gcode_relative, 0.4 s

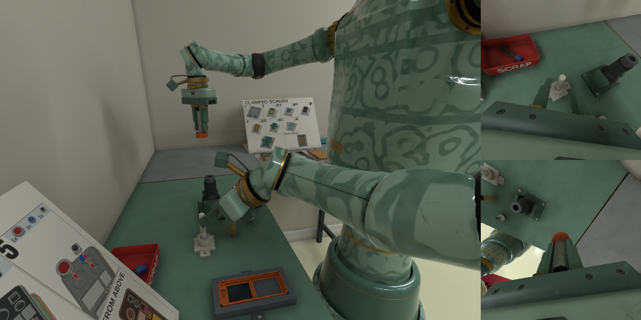R 506 -204 231, -1 0 -100, 78 -62 0, 22. L 460 96 87, 68 -36 -64, -46 -89 0, 36. Base. Camera 400 539 374, -2 -94 -33, -100 3 -2

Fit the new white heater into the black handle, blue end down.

T1 G91 G1 X0.0 Y0.0 Z0.0 A0.0 B0.0 C0.0 S15.4
T2 G91 G1 X18.5 Y-9.7 Z-17.3
